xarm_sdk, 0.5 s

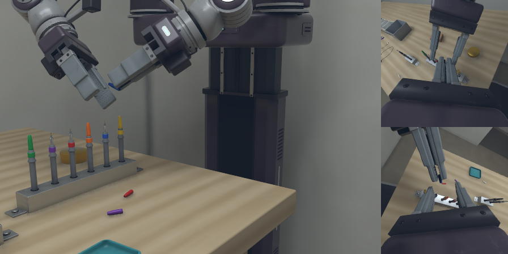R 503 50 153, 6 73 -68, 88 28 38, 52. L 479 77 179, 52 -66 -55, -86 -36 -37, 6. Camera 983 553 251, -81 -54 -22, -55 83 -1
right.set_servo_cartesian([502.9, 49.6, 153.4, 150.9, -38.7, 127.1])
right.set_gripper_position(468)
left.set_servo_cartesian([478.6, 76.6, 179.3, -145.8, -48.7, -94.1])
left.set_gripper_position(55)

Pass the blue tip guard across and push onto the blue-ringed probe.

right.set_servo_cartesian([500.4, 50.4, 154.1, 146.7, -39.7, 133.4])
left.set_servo_cartesian([477.5, 71.8, 184.6, -139.5, -48.9, -102.0])
left.set_gripper_position(54)
